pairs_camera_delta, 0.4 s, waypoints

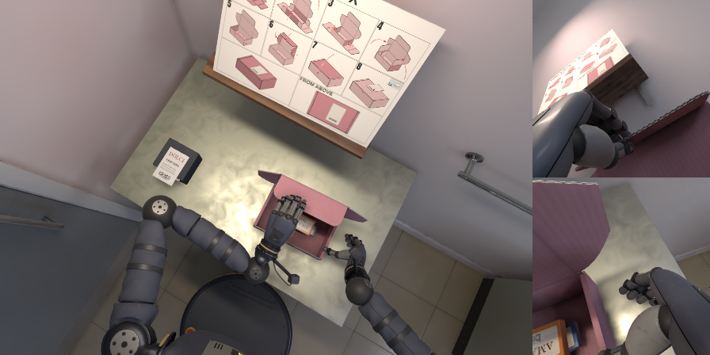R 231 214 1140, -52 -22 82, 84 -31 45, 80, tips 15 -1 124, 21 94 126, 4 94 126, -13 95 122, -28 95 107. L 98 75 998, 47 -68 56, -18 54 82, 0, tips 15 -39 125, 20 -52 125, 3 -53 126, -12 -52 122, -27 -53 109. Base. Camera 1231, 0 -22 -98

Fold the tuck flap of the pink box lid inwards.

R: position x=+1 y=+2 z=+8 rotation rx=-0.3 ry=+1.2 rz=-0.3 grip=-15 thumb thumb_x=-12 thumb_y=+11 thumb_z=+0 index index_x=+0 index_y=+0 index_z=+0 middle middle_x=+0 middle_y=+0 middle_z=+0 ring ring_x=+0 ring_y=+0 ring_z=+0 | L: position x=-2 y=+3 z=+8 rotation rx=-3.5 ry=-1.5 rz=+0.3 thumb thumb_x=+0 thumb_y=-4 thumb_z=-2 index index_x=+0 index_y=+1 index_z=+0 middle middle_x=+0 middle_y=+2 middle_z=-1 ring ring_x=+0 ring_y=+1 ring_z=+0 little little_x=+0 little_y=+0 little_z=+0 | base forward=+0 left=+0 turn_left=+0.0
